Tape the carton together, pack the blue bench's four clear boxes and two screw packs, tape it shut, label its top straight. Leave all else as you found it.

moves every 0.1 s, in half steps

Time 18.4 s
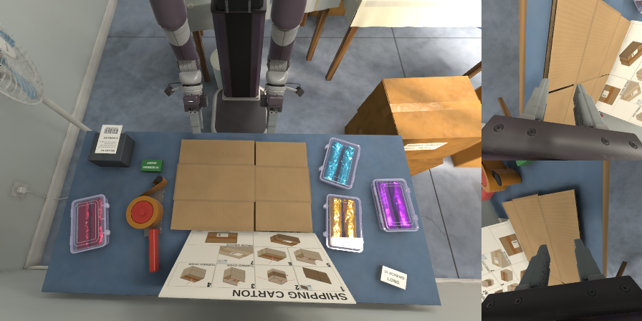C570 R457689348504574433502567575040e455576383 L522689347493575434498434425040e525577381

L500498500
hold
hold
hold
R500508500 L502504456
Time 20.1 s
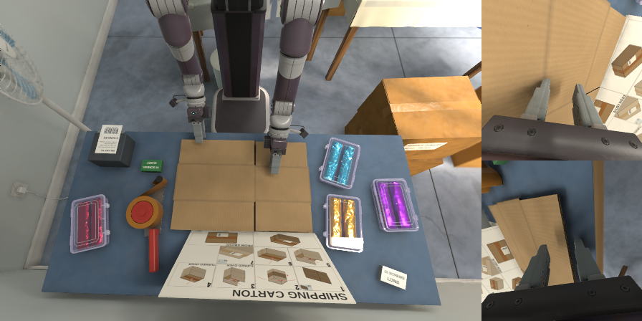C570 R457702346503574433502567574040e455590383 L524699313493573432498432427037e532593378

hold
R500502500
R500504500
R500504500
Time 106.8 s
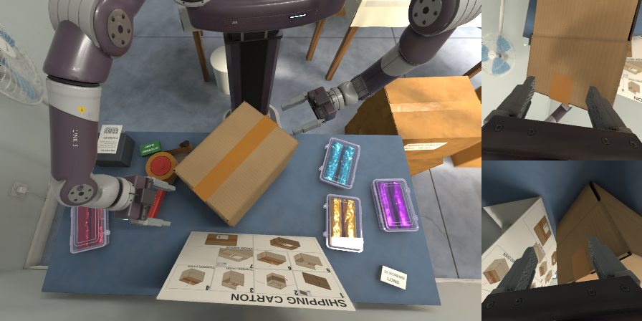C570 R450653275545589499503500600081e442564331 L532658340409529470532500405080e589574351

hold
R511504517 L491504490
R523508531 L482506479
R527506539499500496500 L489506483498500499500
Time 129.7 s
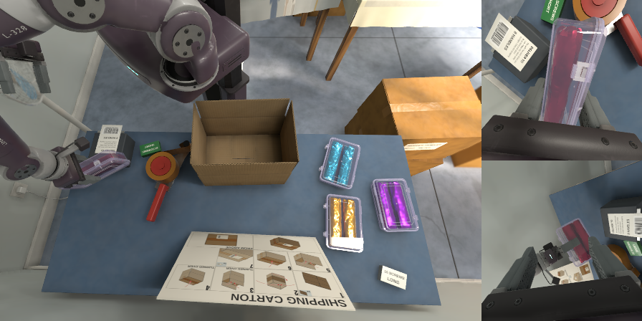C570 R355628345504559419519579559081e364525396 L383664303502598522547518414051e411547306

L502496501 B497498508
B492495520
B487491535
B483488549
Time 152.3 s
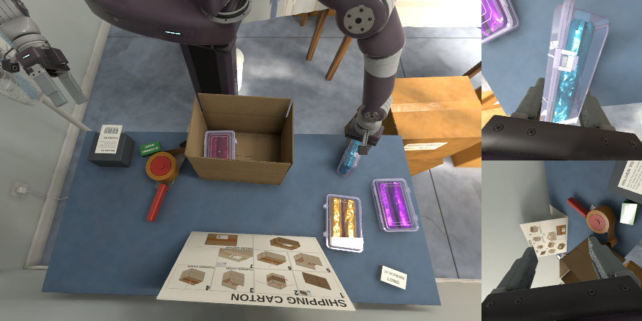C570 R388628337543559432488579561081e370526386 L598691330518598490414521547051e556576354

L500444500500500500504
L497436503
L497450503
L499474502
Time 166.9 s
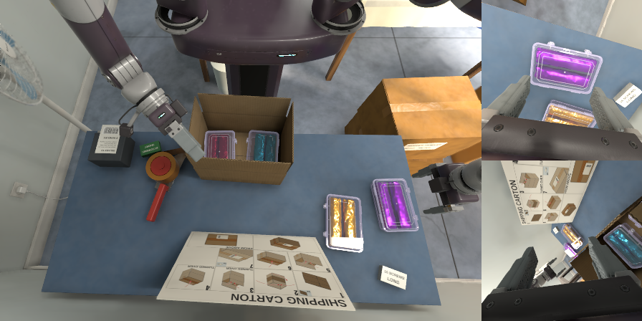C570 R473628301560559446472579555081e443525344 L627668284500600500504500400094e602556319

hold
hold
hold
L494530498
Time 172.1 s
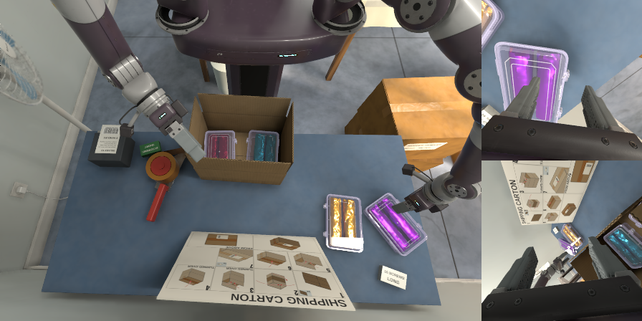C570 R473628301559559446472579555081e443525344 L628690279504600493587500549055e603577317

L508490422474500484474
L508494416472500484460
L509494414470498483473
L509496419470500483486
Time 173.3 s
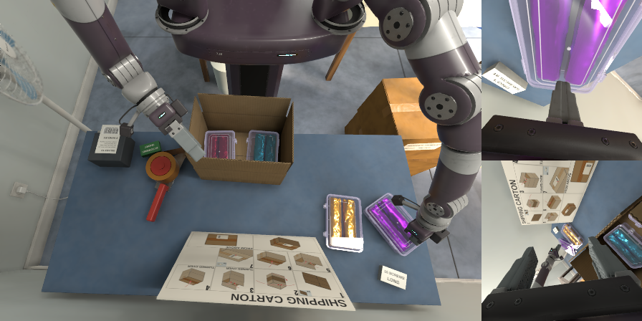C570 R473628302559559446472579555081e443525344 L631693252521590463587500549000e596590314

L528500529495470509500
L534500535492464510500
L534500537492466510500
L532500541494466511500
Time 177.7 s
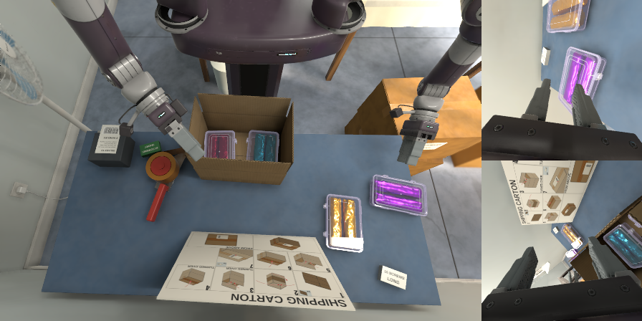C570 R473628302560559446472579555081e443526344 L629677309480553418512585552036e619579364

L548574483
L545572482501496498500
L540570482
L524558481
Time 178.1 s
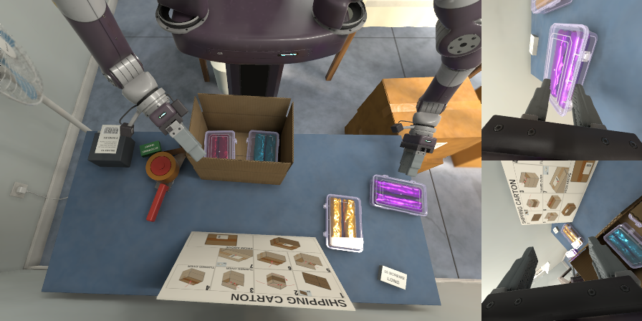C570 R473628302559559446472579555081e443526344 L638692305481553417511585552036e620598363

Re501500498 L507542479e480556491
L499528478
L496518480501498498464
L498508487
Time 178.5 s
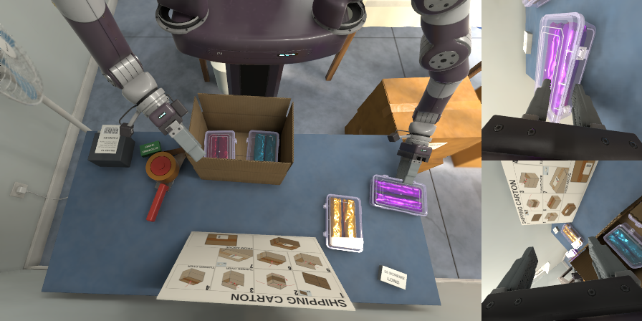C570 R473628302559559446472579555081e443526344 L638698300482553417512585552022e617607360

L499504496
L496508501
L494508498
hold
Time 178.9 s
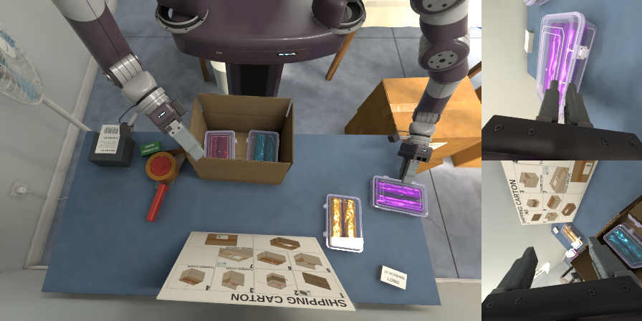C570 R473628302560559446472579555081e443526344 L638697300482552416512585551014e617607360

L493508495504498501500
L486496493509486499500
L477482494517474500500
L472470495522470499500
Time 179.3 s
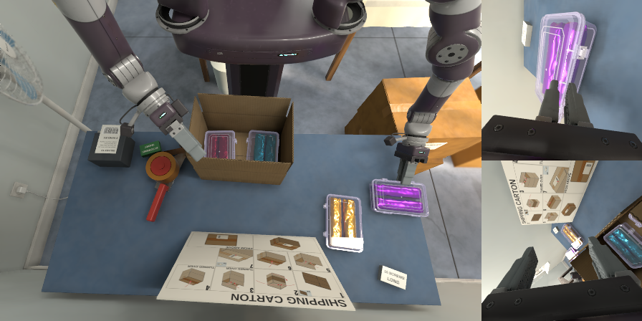C570 R473628302559559446472579555081e443526344 L635695299494559419505581558014e615600358

L471466498519470500500
L473470499516470501500
L477476498514470503500
L480480495514468503500
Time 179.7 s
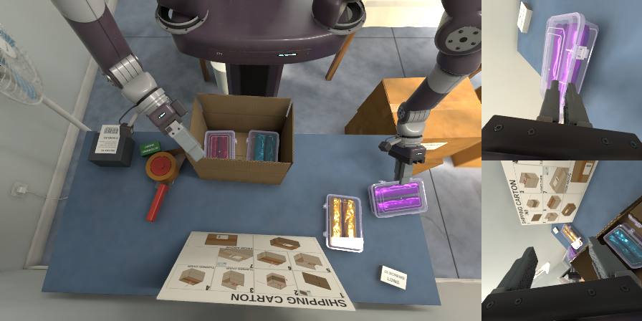C570 R473628302559559446472579555081e443526344 L630690298510567426492574566013e609585351

L481482493514468503500
L484482492513468505500
L488484492513468505500
L492484493513466505500
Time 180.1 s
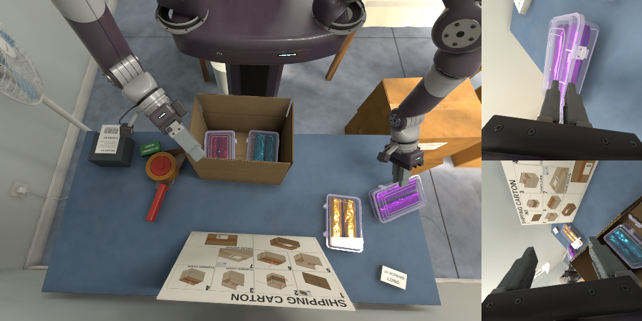C570 R473628301559559446472579555081e443526344 L627686297526575440471566569012e600577345

L494484494511466506500
L496484492511468506500
L501484492513470506500
L508484490516476510500
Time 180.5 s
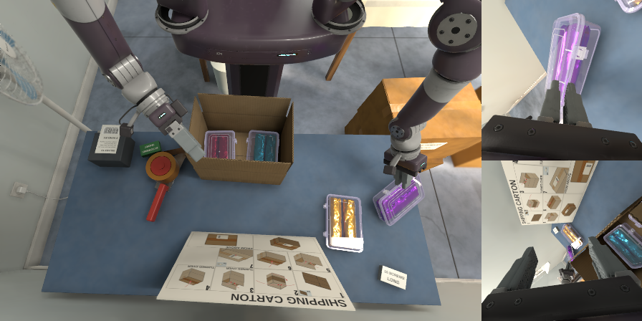C570 R473628301559559446472579555081e443526344 L626683295534582454452558566012e593571339

L517484487518482515500
L526482481521490518500
L529484476521498518500
L531488473521500518500
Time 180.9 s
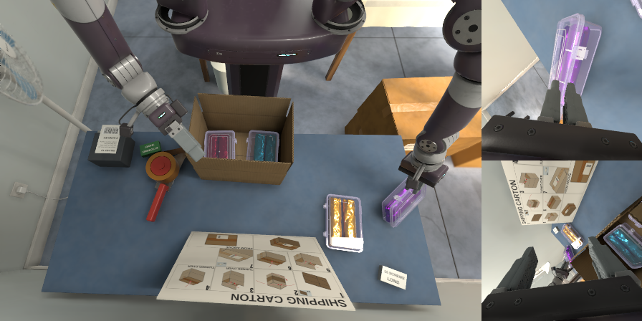C570 R473628302560559446472579555081e443526344 L631680289526591469442540570011e595566334

L531492471521500518500
Re501500498 L529498470521500518500e530516468
L529502472519500517540
L519504483513500511540
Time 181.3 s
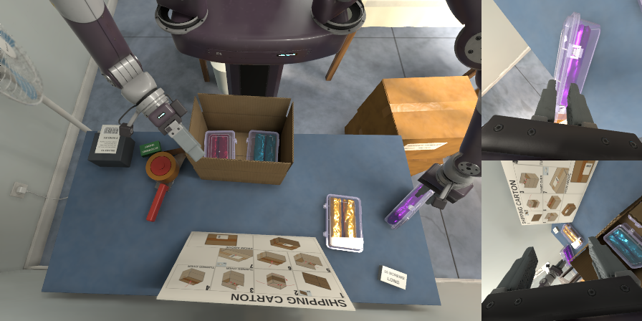C570 R473628301559559446472579555081e443525344 L637679283513598483437521575036e600570328

L509500493504500501540
L502496501499500497540
L499494502498500499540
L500496500500500500512
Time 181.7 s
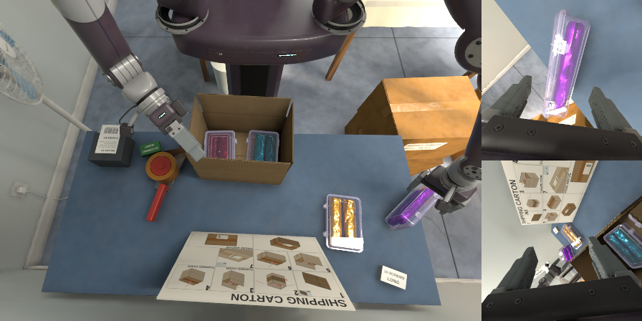C570 R473628302560559446472579555081e443525344 L638679282513598484437521575094e601571327

L501502498
L501524496
L503546497
L503554499
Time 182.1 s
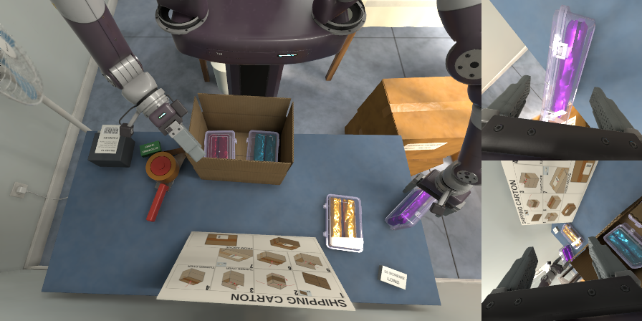C570 R473628301559559446472579555081e443525344 L638686281513598485437520575094e601576326

L503548499498500499460
L500530500498500499460
L499510502498500499465
L499500502
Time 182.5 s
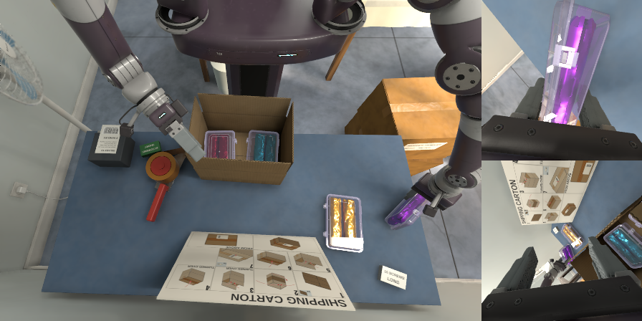C570 R473628302559559446472579555081e443525344 L639691281513598484437521575052e602584326

L500502500
hold
L500500500500500500493
L500480500500500500504
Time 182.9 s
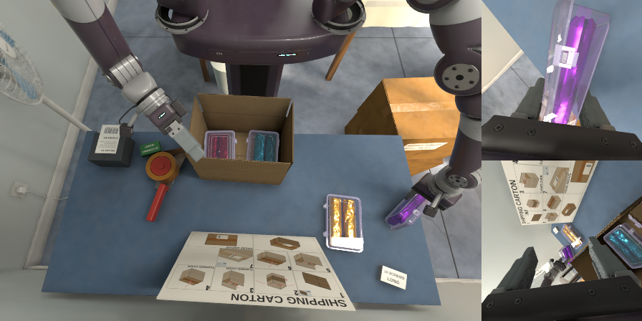C570 R473628301560559446472579555081e443526344 L639691281513598484437520575051e602584326

L500456500
L499438502
L497438503
L497460503
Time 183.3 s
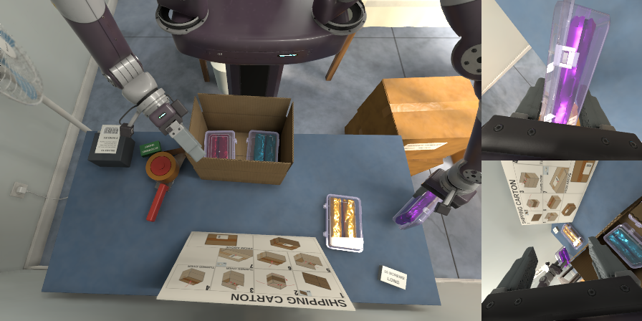C570 R473628302560559446472579555081e443525344 L639680281513598484438521575051e602574327

hold
hold
hold
R503480486513520481495 L463458510503506503500
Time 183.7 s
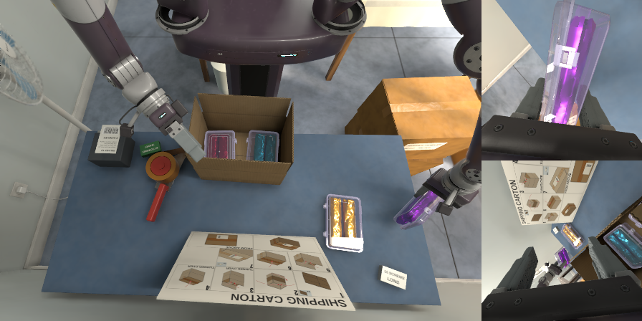C570 R473628301559559445474578557081e443525344 L638679281513598485438520576051e602573327

R507458473526540462490 L428418519506514508500
R507448468529548453500 L412396522507518509500
R507448468527548452495 L415396519506518508500
R511446468528544450500 L421394513502518507500
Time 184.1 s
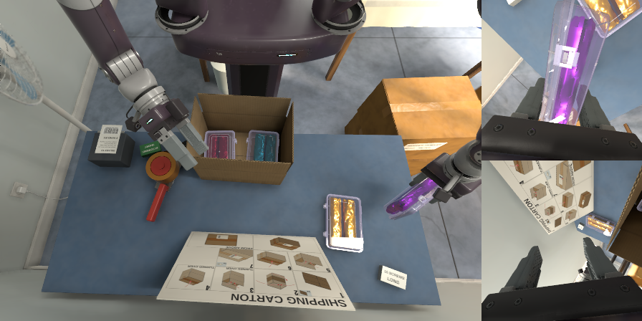C570 R475617294557552437522564573066e446520344 L621658285506599486447515584051e593551329

R516444467527542448495 L427394509498520506500
R515442469525540445500 L425398503495522502500
R514440471526538443496 L420402498494524500500
R516438474525534441500 L413412495494526500500
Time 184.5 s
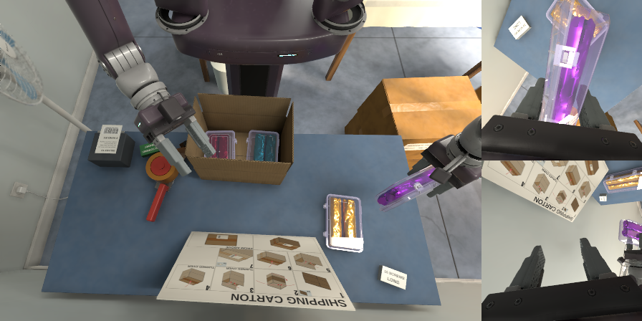C570 R479605286557542429564531570057e450515346 L605637285504598481462519590051e582532337

R517436474525532439495 L406420495493528502500
R517434474524530436500 L403434494492532504500
R518436479523526440500 L400448495494536506500
R513458488513516462500 L397458498493540508500
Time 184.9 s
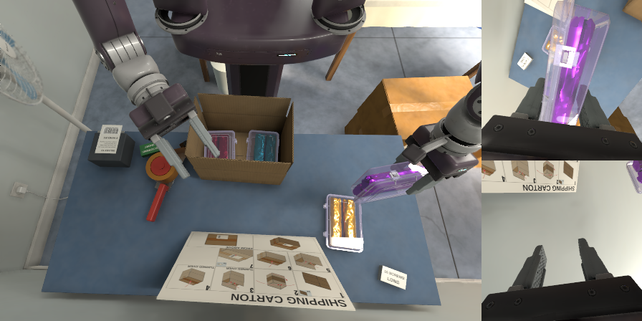C570 R482592281557531424582488556052e454510349 L584625284496597476484523596051e570522344

L394464499491542507500
L391470504491544507500
Re499502497 L383474512493546508500e468474514
Re498500499 L378480521493548508500e471468505
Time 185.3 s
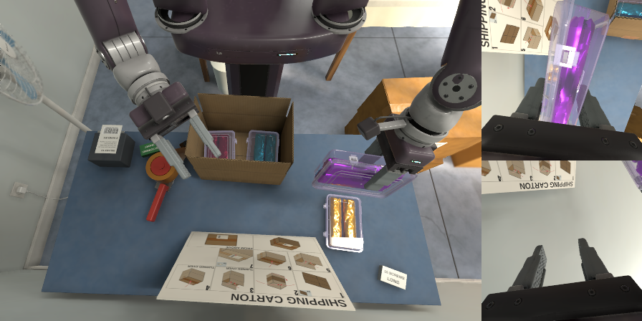C570 R483591280557530423582486555052e454509349 L560619285483595474514529595051e562517349

R499498504501500498500 L376484527492550510500
L377488538494552511500
L376488546492552510500
L377488555492552510500
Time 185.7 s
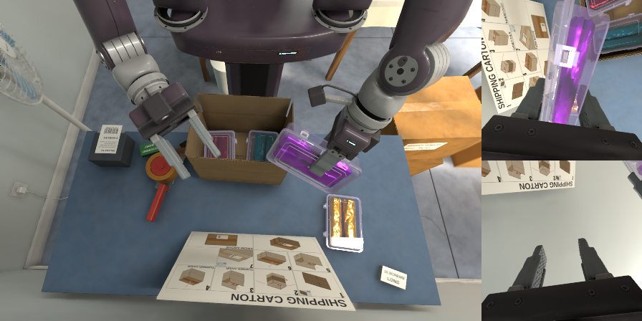C570 R482591281557530423582485555052e454509349 L534617293468592477545536582051e556514353

L382488560492552510500
L390490561490552511500
L399490560488552511500
L409488555483550511500
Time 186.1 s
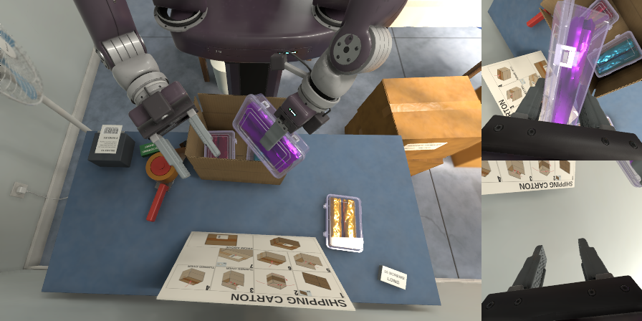C570 R482591281557530423582485555052e454509349 L511615306455588484569545556051e551513359

L416490553483548511500
L419494556484546509500
L421500562485546507500
L419514574490546505500
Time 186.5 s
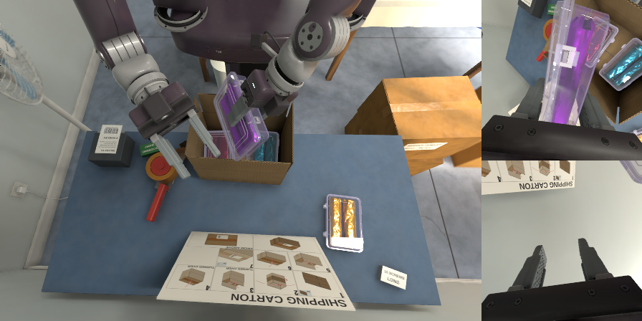C570 R482591281557530423582485555052e454509349 L494615318446584490580555525051e547512361

L414532582495548502500
L408550563495548502500
L409560536492542504500
L441540518492526504500
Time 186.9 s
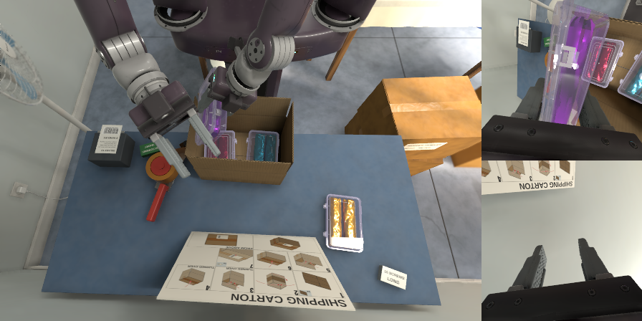C570 R482591281557530423582485555052e454509349 L475626330444583504583556497051e537521358

L479514505497510503500
hold
hold
hold
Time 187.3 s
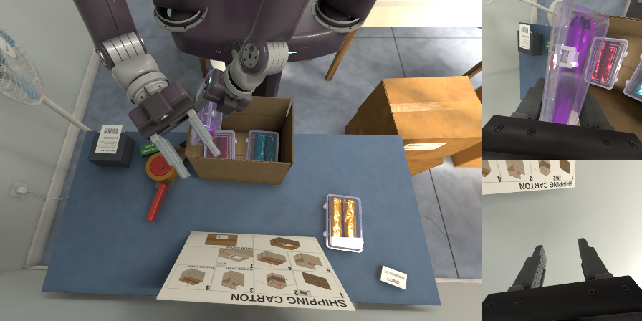C570 R482591281557530423582485555052e454509349 L474626330443582504582557494051e535523357

L501498503
L500512500
L500538494e484524480
Re501500498 L503564492e478546471
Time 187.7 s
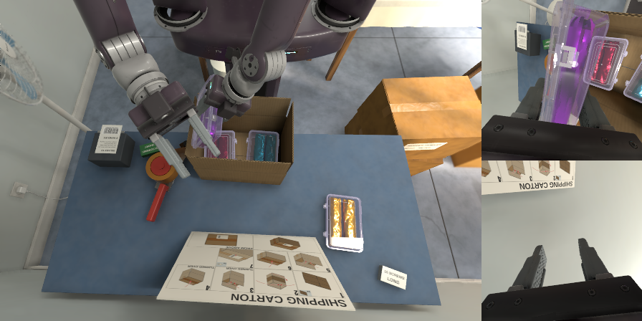C570 R482591281557530423582485555052e454509349 L474632329443582504582557494051e533525355

L502584494
Re501500498 L502596501e474576470
R502498501e501500496 L501600503e468576464
L501602504
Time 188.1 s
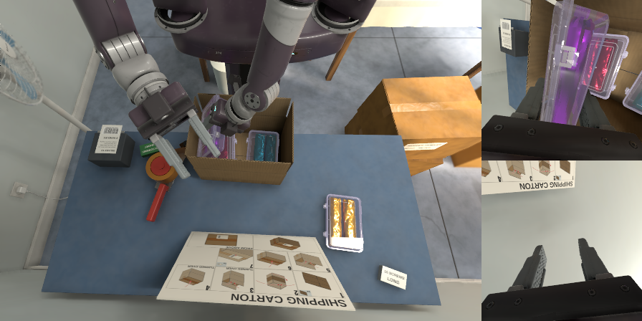C570 R482591281557530423582485555052e454509349 L474653328443582504582557495051e527541348

L501604504500500500500
L501598504e468580464
L501586503
L499568502
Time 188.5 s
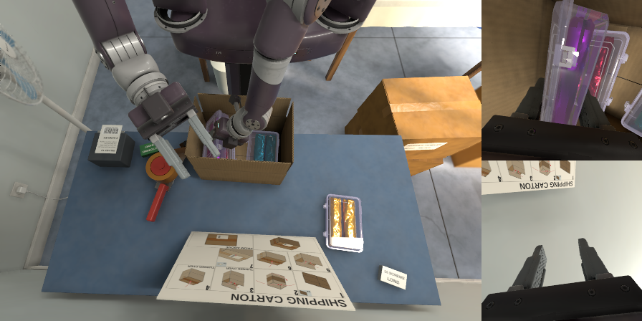C570 R482591280557530423582485555052e454509348 L473673328443582504582557495051e521558341

L497548503
L499522504498500499510
L503498503500500500503
L508486503500500500515
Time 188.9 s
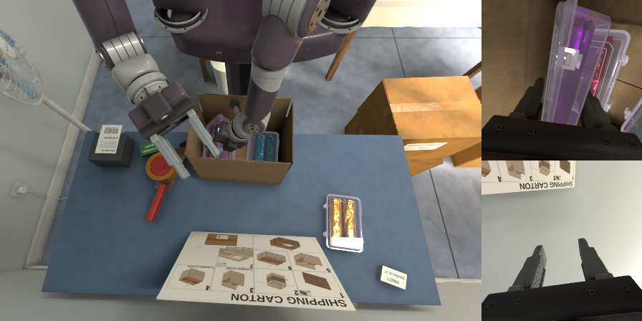C570 R482591281557530423582485555052e454509348 L473677328443582504582557495054e520564341

L508476501
L508478501500500500537
L510484501
L510498501
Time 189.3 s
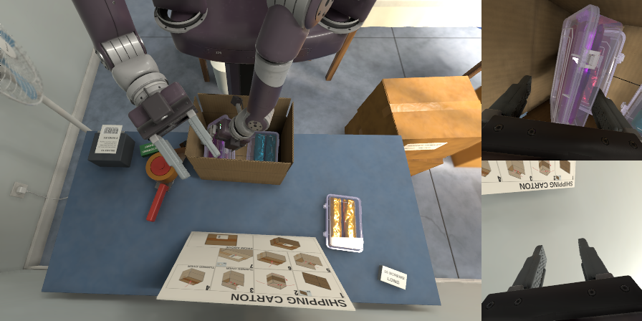C570 R482591280557530423582485555052e454509348 L475673328443582504582557495091e522560341

L510518501500500500503
L508534501
L506540502
L504536501
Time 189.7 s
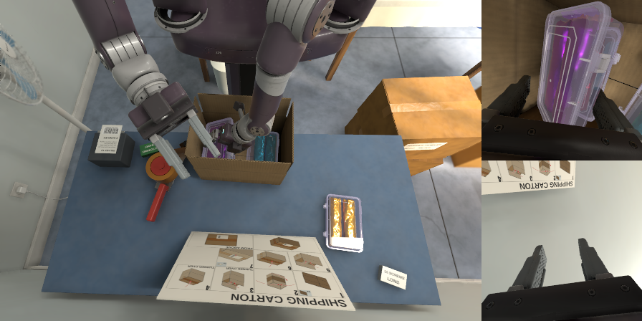C570 R482591280557530423582485555052e454509348 L476681328443582504582557495094e522566340

L504530501
L510512501
L516486501e507486492
Re501500503 L518462502e505460491
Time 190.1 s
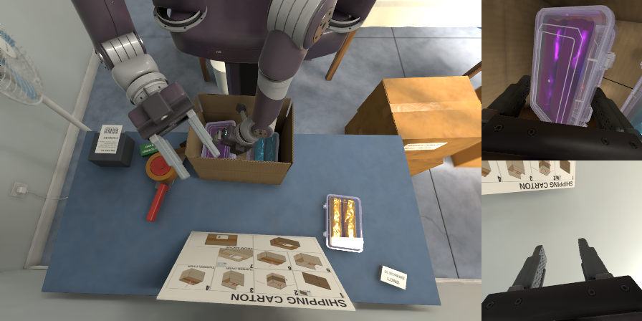C570 R482591280557530423582485555052e454509348 L478681328443582504582557495094e523568339

L514446503
L509452503
L504472501
hold
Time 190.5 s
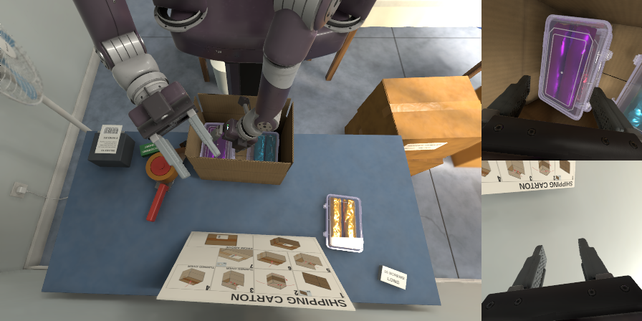C570 R482591281557529423582485555052e454509348 L479674328443582504582557495094e524560339

hold
hold
L508458503500500500486
L512416502499500502473
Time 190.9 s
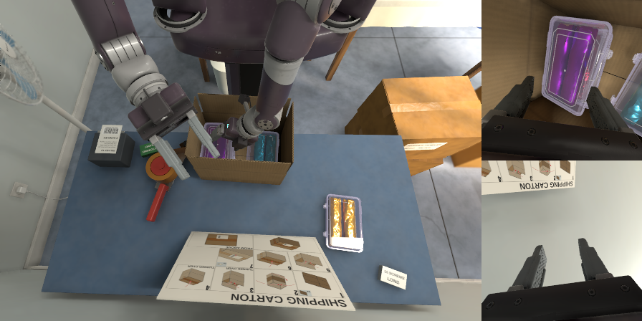C570 R482592280557530423582485555052e454509348 L480668327443582504582557495069e525556339

L514400503
L514400503500500500487
L515400499
L520408496
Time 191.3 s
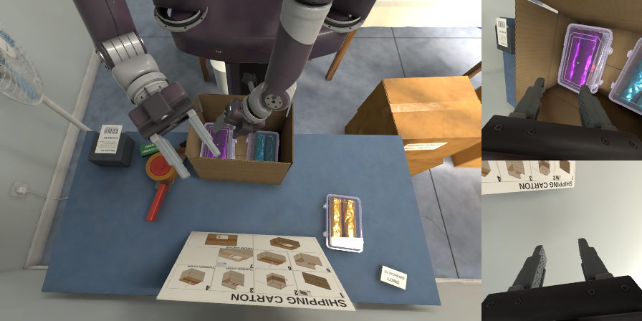C570 R482591281557529423582485555052e454509348 L483647327443582503582557495054e530537344

L544428490505496498500
L573450485510492497503
L596468485510488495500
L612478488512486496504
